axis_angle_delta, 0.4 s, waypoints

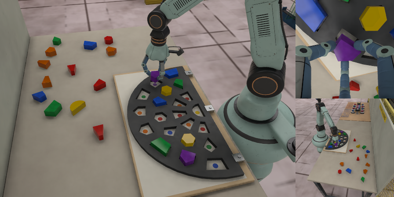R 319 -240 77, 1 0 -100, 78 63 1, 39, tips 0 -27 146, 24 14 146, -24 14 146. Base. Camera 576 585 742, -19 -70 -69, -97 24 2

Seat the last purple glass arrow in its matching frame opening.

position: -0.1 0.1 -0.9; rotation: 0.17 0.15 0.97 0.4; gripper: 2.4; thumb: 0.0 0.8 -0.3; index: -0.9 -0.5 -0.3; middle: 1.1 -0.6 -0.4
base: 0.0 0.0 0.0
